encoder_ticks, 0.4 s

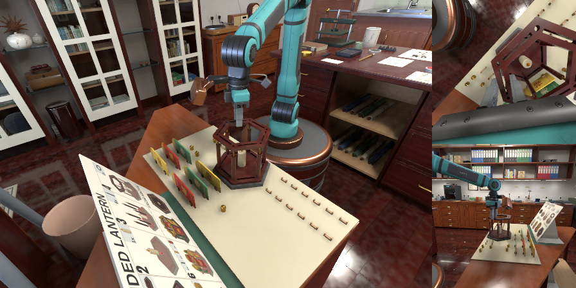R joints -9 3 105 0 73 52, 669 92 174, 0 -1 -100, 69 73 -1, 25. Base. Camera 1198 473 546, -59 -55 -58, -65 76 -5
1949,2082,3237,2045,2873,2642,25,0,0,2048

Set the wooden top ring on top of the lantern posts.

1948,2081,3240,2045,2869,2643,1,0,0,2048
